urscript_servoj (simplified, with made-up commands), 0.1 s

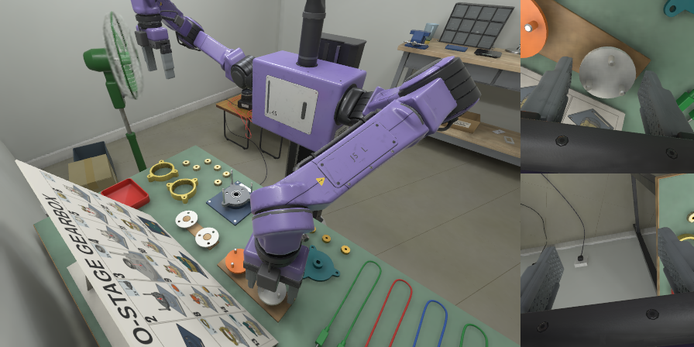R joints 166 72 51 112 6 -153 103, 363 -349 241, 0 0 -100, 0 100 0, 94. L joints 133 32 28 78 -20 -83 62, 583 309 46, -1 0 -100, -35 94 0, 66. Torso joints 630. Camera 770 424 501, -59 -49 -64, -66 75 3
right: servoj([2.8923, 1.2645, 0.8906, 1.9491, 0.1014, -2.6630, 1.7943])
right: rq_move(0)
left: servoj([2.3300, 0.5515, 0.4837, 1.3687, -0.3573, -1.4495, 1.0767])
left: rq_move(76)
set_torso([0.630])

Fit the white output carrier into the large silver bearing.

left: servoj([2.3209, 0.5520, 0.4807, 1.3734, -0.3681, -1.4296, 1.0712])
